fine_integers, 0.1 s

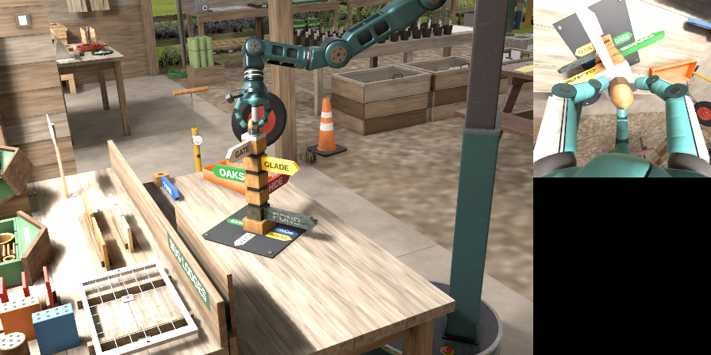R 573 305 380, 16 -16 -97, 45 -87 21, 45, tips 0 -31 152, 26 15 152, -26 15 152. Base. Camera -121 1880 892, 36 -86 -38, -93 -37 -5
57290,30472,37975,28577,7029,1747,4470,0,-3133,15205,2634,1521,15205,-2616,1511,15249,0,0,0

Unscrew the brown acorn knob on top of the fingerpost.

57271,30509,37964,29227,-347,967,4607,0,-3191,15204,2734,1521,15205,-2647,1497,15243,-1,0,5
